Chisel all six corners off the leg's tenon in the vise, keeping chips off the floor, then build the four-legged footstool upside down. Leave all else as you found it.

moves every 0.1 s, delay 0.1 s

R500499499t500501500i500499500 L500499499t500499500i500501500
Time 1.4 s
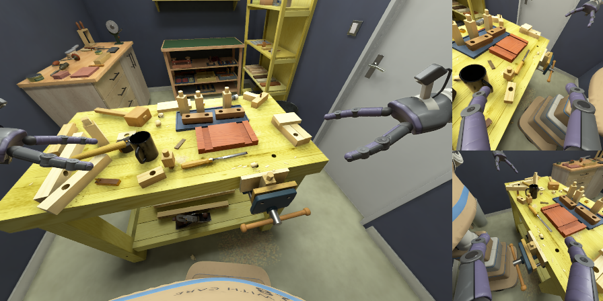C546 R567550314415551515520505598126t500426646i500574647e641535254 L426558307575555536557472423126t500575646i500426647e376492227 E504546

R502507500504498497500t500512500i500488500 L499504495496499499500t500488500i500512500
R506519501511496493500 L497512488491497497500
R510532502518493490500t500511500i500489500 L494521481485495495500t500489500i500511500
R513542503524490486500t500507499i500490499 L492528476480493494500t500493500i500511500
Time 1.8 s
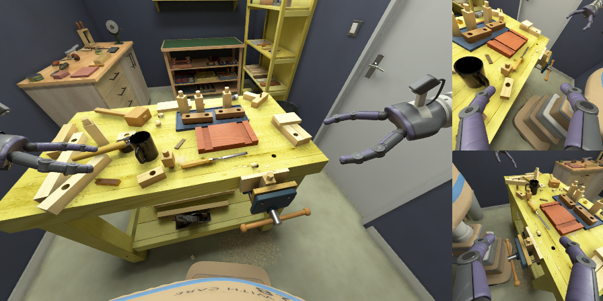C546 R569556315418555517516493599110t500436646i500563647e641535253 L425561304576556534559464428110t500564646i500437647e376492227 E504546

R514548504526489485500t500506500i500489500 L492532475477492495500t500494500i500511500
R515549503526489486500t500505500i500489500 L494534476478492496500t500495500i500511500
R517549502524488488500t500506500i500488500 L496536477479491498500t500494500i500511500
R518549501522487491500t500507500i500489500 L498536479480490500500t500493500i500511500
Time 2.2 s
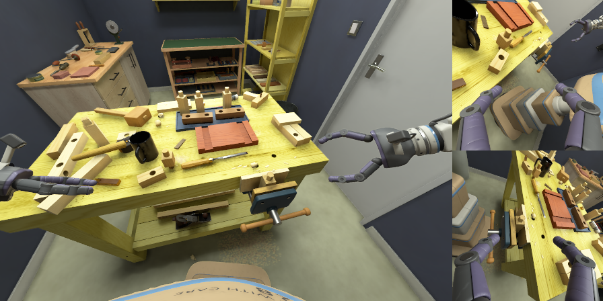C546 R575577318427563526495456590091t500444646i500551647e643539247 L422576293577559524562439451091t500556646i500449647e374494229 E504546

R519549500520486494500t500508500i500489500 L500537480481490502500t500493500i500511500
R519548499518485497500t500508500i500488500 L501538482483490503500t500492500i500511500
R521548497516485498500t500508500i500488500 L501538483484489504500t500492500i500512500
R522549496515485497500t500508500i500488500 L502539484484488505500t500492500i500505500
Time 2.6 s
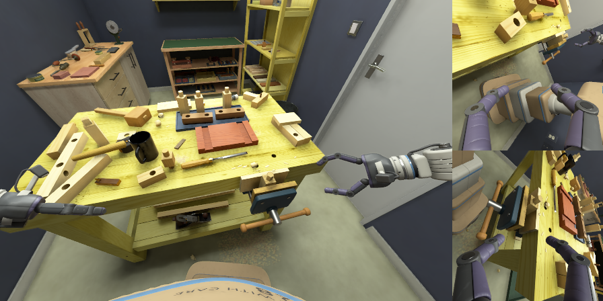C546 R583599318425560527473434570068t500453646i500538647e644544243 L422593286572566519569431479070t500548646i500461647e371498235 E504546

R523547495517486494500t500508500i500488500 L503538485485488506500t500492500i500505500e492517517
R524546495519488490500t500510500i500495500 L504539485485488506500t500492500i500504500
R526543494521492485500t500512500i500494500 L504539486487487506500t500500499i500503499
R528542493524495481500t500512500 L503540487488485506500t500492499i500515497
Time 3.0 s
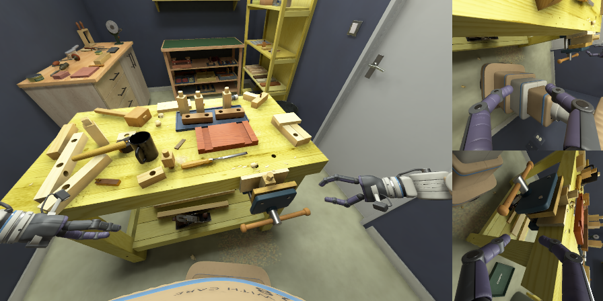C546 R593620316426561528454423545047t500464646i500527647e642550245 L423611279564575515575435508054t500538646i500467647e367507241 E504546

R530541491527498478500t500501499i500496499 L503541488490483506500t500495500i500501500
R530540490529500476500t500507498i500487496 L504541490493482505500t500495500
R528539487528499473500t500502500i500499500 L504541494497479505500t500497500i500499500
R523540481525497470500t500509499i500491498 L504541497500475505500i500497500
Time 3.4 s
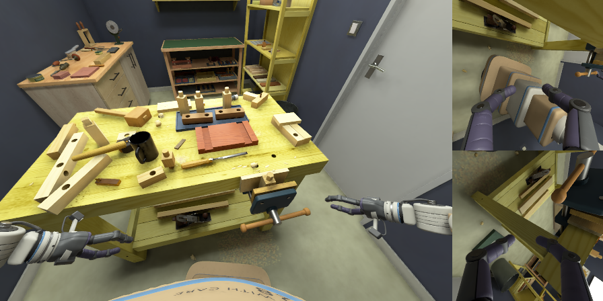C546 R607639313445566551429431513031t500472645i500519645e644552236 L425630275554582520574443536046t500533646i500471647e362522243 E504546

R515539475517493468500t500513497i500487495e499508493 L504541498502473505500i500498500
R505537469509488467500t500501501i500505501 L503541499503472506500
R496534465500485467500 L502542498500472506500
R488532460492483468500 L502543497497472505500
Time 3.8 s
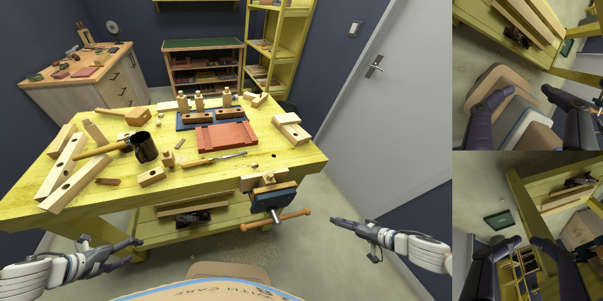C546 R613656302470574560405470489018t500480645i500514644e644555232 L426648275536585539558447562045t500531646i500470646e361544240 E504546

R482528460487483470500 L502542497494473505500
R479526459483483471500t500499500 L502542497491474504500
R477525459480482471500 L501542497489475504500
R477525459480483472500 L501541497488476503500
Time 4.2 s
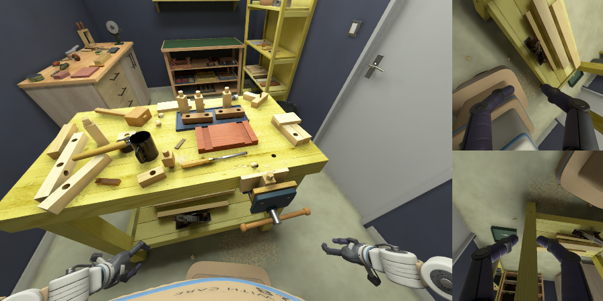C546 R606669284494592538406508466032t500475646i500524646e642560235 L426667274515591539532458585046t500531646i500469646e368568235 E504546

R480521465483485475500 L501536497489479502500
R485515474487488481500 L500526498492484502500
R490509484491493487500e480522522 L500515498495490502500
Re489511512 L500505498
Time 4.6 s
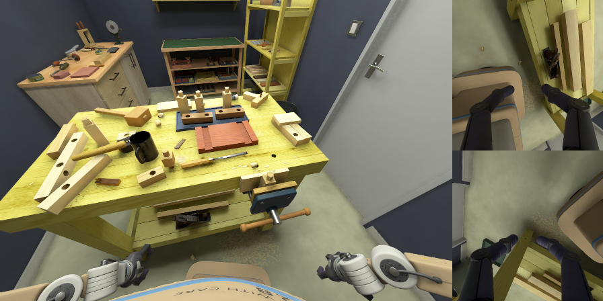C546 R599678270519596518421526444032t500475646i500524646e633574244 L426681273502596529507471595046t500531646i500469646e376581235 E504546

L500500499
hold
R500499499500500500500
hold
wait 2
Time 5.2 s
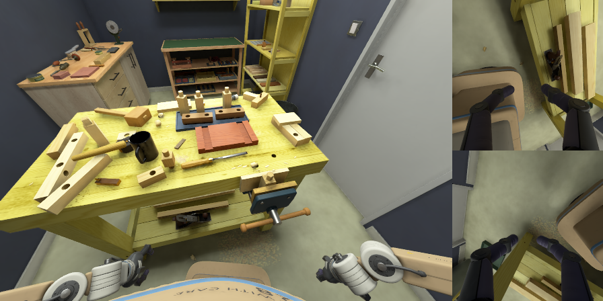C546 R598678270522596516423528443032t500475646i500524646e630576247 L426682273501596528506472596046t500531646i500469646e377582236 E504546

hold
B499499501
B497493505
B492482513
L502498498500500500500 B486470522
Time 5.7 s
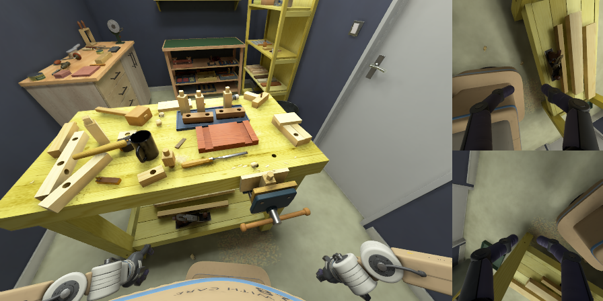C546 R599678269523596516423528443032t500475646i500524646e631576247 L427682273502596528506472596046t500531646i500469646e377582236 E504546

B482460530
B480455534
B478452536
B479453534
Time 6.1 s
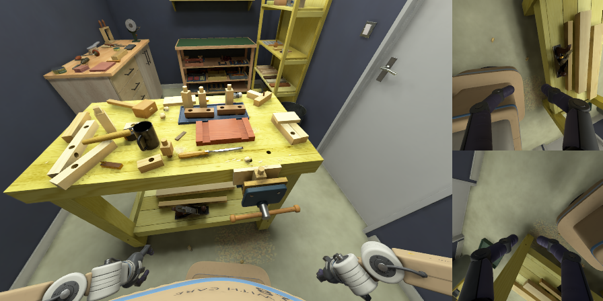C546 R599678270522596517423528443032t500475646i500524646e628576247 L426682273502596528506472596046t500531646i500469646e375582239 E504546

L499499500 B481457531
B485466525
B490478517
B495489508
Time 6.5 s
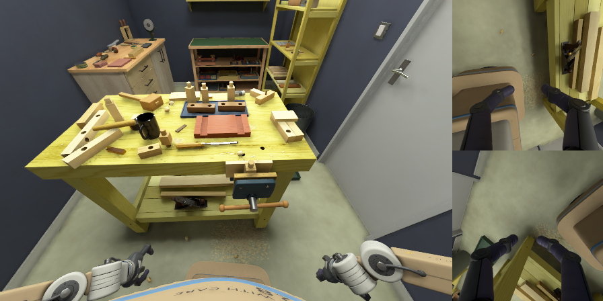C546 R598679270522596517422527443032t500475646i500524646e628576248 L425681273501596528506472596046t500531646i500469646e375582238 E504546

B499495504
B500494505
B500488510
B500481515
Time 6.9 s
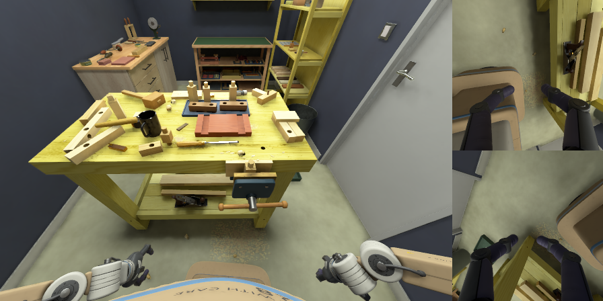C546 R599678269522596516423528443032t500475646i500524646e631576247 L426682273502596528506472596046t500531646i500469646e377582236 E504546

B501474520
R502500499 B501470525
B501464530
B501459533
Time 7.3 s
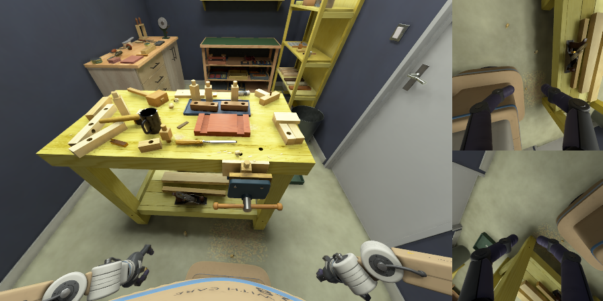C546 R599678270522596516423528443032t500475646i500524646e629576246 L426682273502596528506472596046t500531646i500469646e375582237 E504546

B501453537
B501449541
B502446543
B502442547
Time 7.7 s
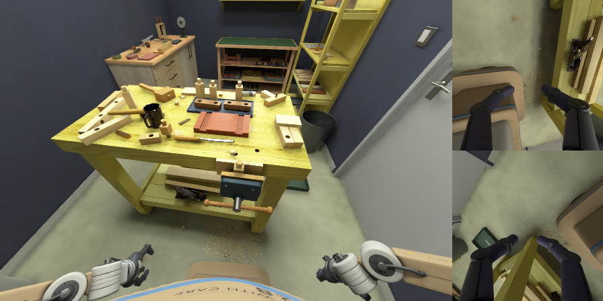C546 R599678270522596516423528443032t500475646i500524646e628576246 L426682273502596528506472596046t500531646i500469646e374582238 E504546

B503437551
B503434553
B503432554
B503430557
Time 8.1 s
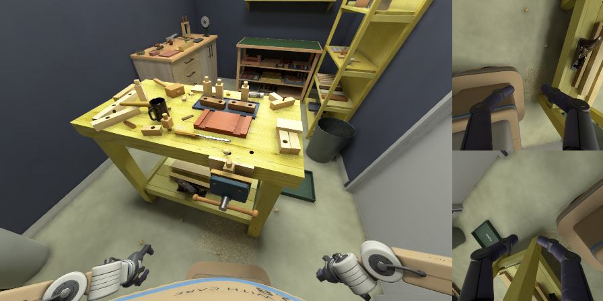C546 R599678270522596516423528443032t500475646i500524646e627576245 L426682273502596528506472596046t500531646i500469646e374582239 E504546

B503429558
B504427559
B504425560
B504425560
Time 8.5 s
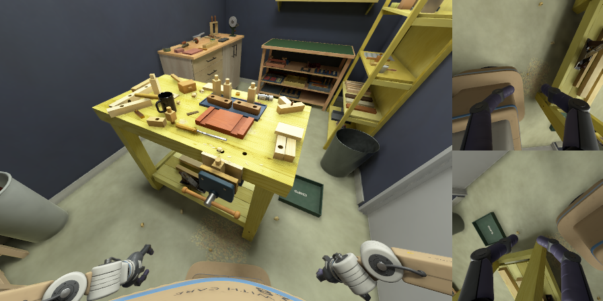C546 R599678270522596517423528443032t500475646i500524646e627576245 L426682273502596528506472596046t500531646i500469646e374582239 E504546

B503425561
B503426560
B504428558
B504428558
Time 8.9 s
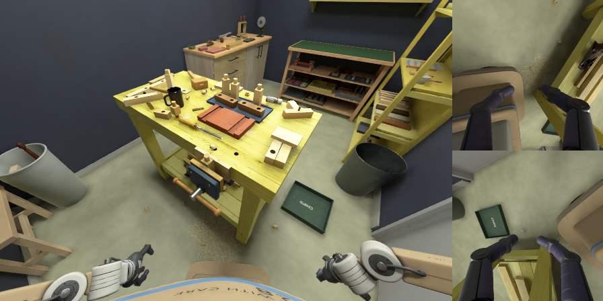C546 R599678270522596516423528443032t500475646i500524646e627576245 L426682273502596528506472596046t500531646i500469646e373582239 E504546

B503431556
B503433554
B503434553
B502438550
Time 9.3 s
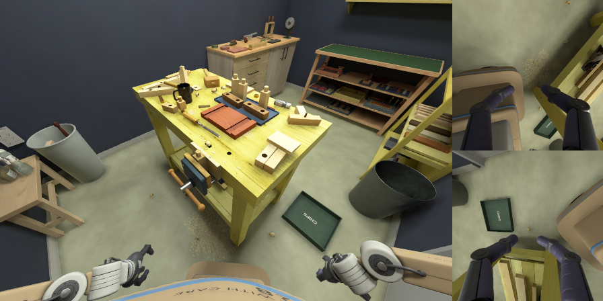C546 R599678270522596516423528443032t500475646i500524646e627576245 L426682273502596528506472596046t500531646i500469646e374582239 E504546

B502441547
B502446543
B502450540
B501455537
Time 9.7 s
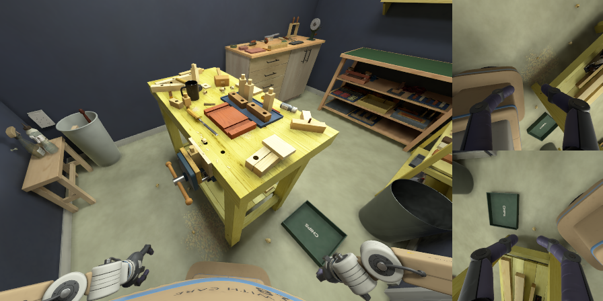C546 R598678270522596516423528443032t500475646i500524646e628576246 L426682273502596528506472596046t500531646i500469646e374582238 E504546

B501459533
B501464528
B501470524
B500475520
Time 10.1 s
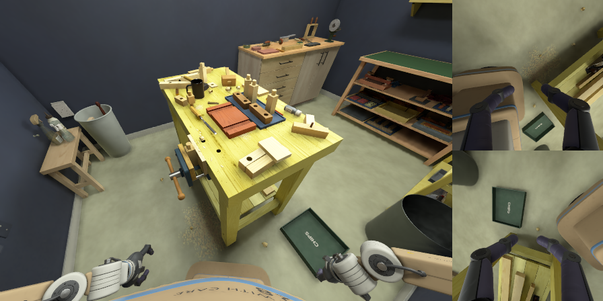C546 R598678270522596516423527443032t500475646i500524646e629576246 L426682273502596528506472596046t500531646i500469646e375582237 E504546

B500481515
B500487511
B500493506
hold
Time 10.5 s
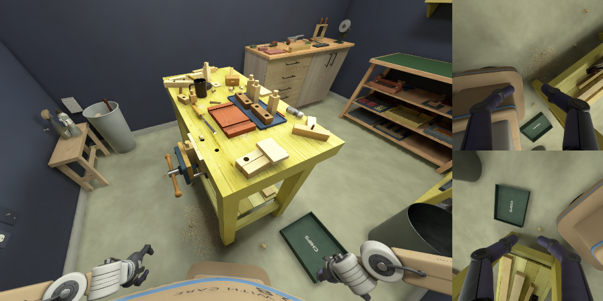C546 R598678270522596516423527443032t500475646i500524646e630576247 L426682273501596528506472596046t500531646i500469646e376582236 E504546

hold
hold
hold
hold
hold
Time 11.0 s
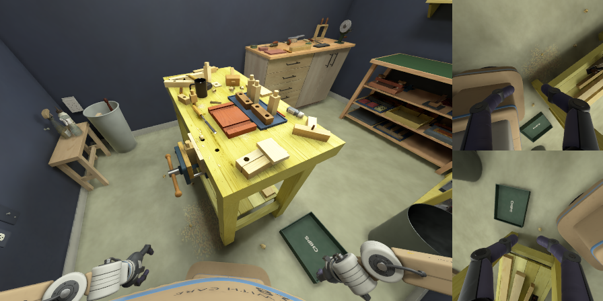C546 R599678270522596516423528443032t500475646i500524646e630576247 L426682273502596528506472596046t500531646i500469646e377582236 E504546

R500502499 L500502499
R500505499e500508497 L500505499e500506501
R500508499e501513495 L500508499e499510501
R500511499e501515496 L499511499e499513501
R500515499e501517497 L500515500e500516501
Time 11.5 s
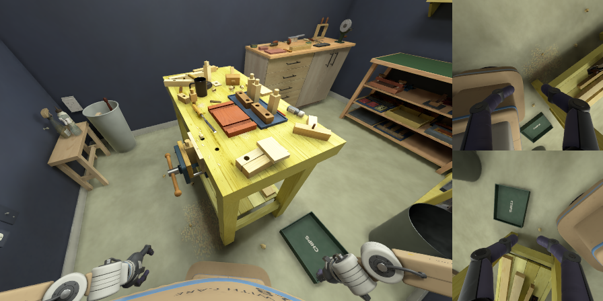C546 R599678269522596516423528443032t500475646i500524646e631577246 L426682272502596528506472596046t500531646i500469646e377582236 E504546

R500518500e500521497 L500518500e500519501
R500521500e500523497 L500520499e500521501
R500523499e500523498 L500523499e501522501
R500525499e499524498 L500525499e502524501
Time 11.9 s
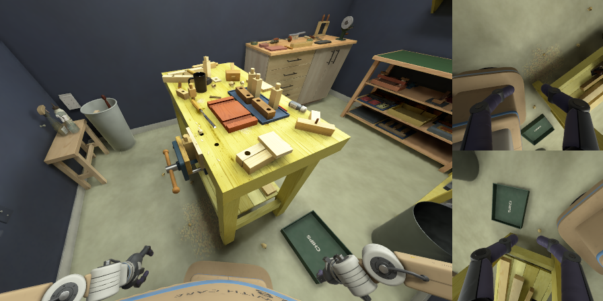C546 R599679269522596516423528443032t500475646i500524646e631578244 L426682272502596528506472596046t500531646i500469646e377582235 E504546

R500523499e500523498 L500523499e501523501
R499521499e500523498 L500521499e500522501
R499519499e501522499 L500520499e500521501
R500519499e501521499 L500519500e500520501
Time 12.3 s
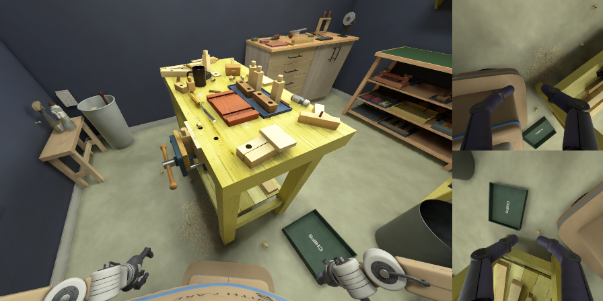C546 R598680267522596516423528443032t500475646i500524646e630579242 L426684270502596528506472596046t500531646i500469646e377583235 E504546

R500520499500500500500e501522499 L500520500e500521501
R500521499e500522499 L500520499e500521501
R500519500e501521499 L500519499e500520501
R500518500e501520500 L500518499e499520501
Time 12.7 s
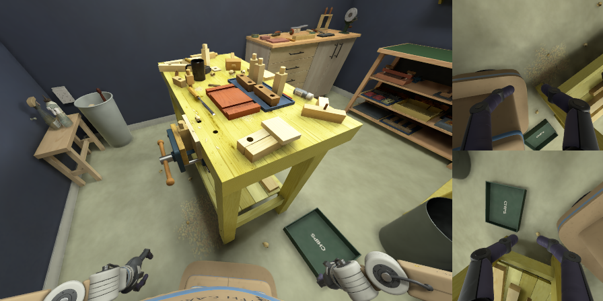C546 R598680266522596516423527443032t500475646i500524646e631579240 L426684269502596528506472596046t500531646i500469646e377583234 E504546

R500520499e501521500 L500520499e500521501
R500520499e501522499 L500520499e500521501
R500521499e500522499 L500521499e500522501
R500520499e501522500 L499520499e500521501
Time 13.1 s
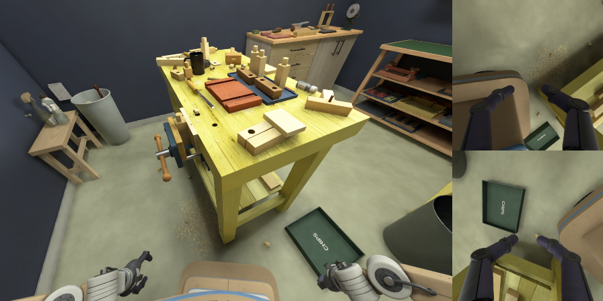C546 R598680264522596516423527443032t500475646i500524646e631579239 L426683267502596528506472596046t500531646i500469646e377583233 E504546

R500519499e501521500 L500519500e500521501
R500520500500500500500e501522500 L500520500e500521501
R500520499e500522499 L500521499499500500500e500522501
R500519499e501521499 L500520499e500521501
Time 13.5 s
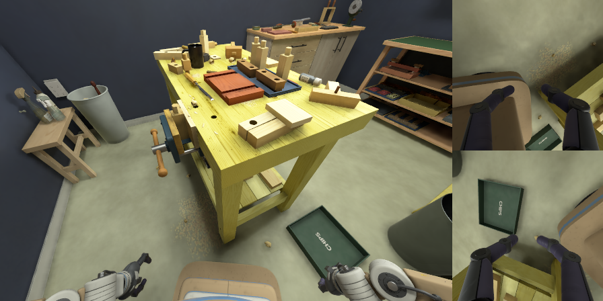C546 R598680262522596516422527443032t500475646i500524646e631579237 L426683266502596528506472596046t500531646i500469646e377582231 E504546

R500521499e501521500 L500521499e500521501
R500521500e501522500 L500520500e500521501
R500519500e501521500 L500518500e500520501
R500519499e501520500 L500519499e500520501
